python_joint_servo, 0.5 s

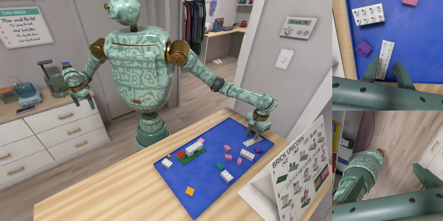R joints -8 47 5 145 161 165 145, 241 -336 148, -3 0 -100, 0 -100 0, 110. L joints -26 39 59 84 88 -121 -53, 123 671 67, 1 0 -100, -72 -69 0, 37. Torso joints 374. Base. Camera 826 426 686, -76 -27 -60, -32 95 -3
right.servo_j([-0.139, 0.828, 0.092, 2.529, 2.810, 2.877, 2.526])
right.gripper.move(0.110)
left.servo_j([-0.447, 0.675, 1.034, 1.466, 1.541, -2.109, -0.918])
left.gripper.move(0.037)
torso.move(0.374)
base.move(0.000, 0.000, 0.000)

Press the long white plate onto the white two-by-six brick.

right.servo_j([-0.139, 0.829, 0.091, 2.529, 2.809, 2.877, 2.527])
left.servo_j([-0.409, 0.699, 1.034, 1.320, 1.448, -2.015, -1.075])
